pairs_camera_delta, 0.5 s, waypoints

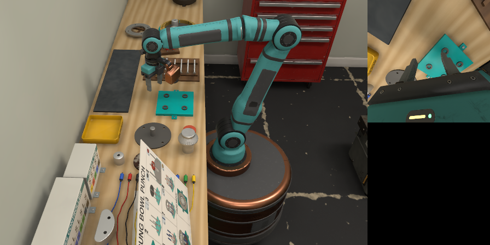R -133 -171 1619, -1 73 68, 62 -53 58, 60. Camera 1061, 1 -74 -67

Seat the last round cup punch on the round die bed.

position x=-65 y=+137 z=-152 rotation rx=-0.4 ry=-11.6 rz=-10.7
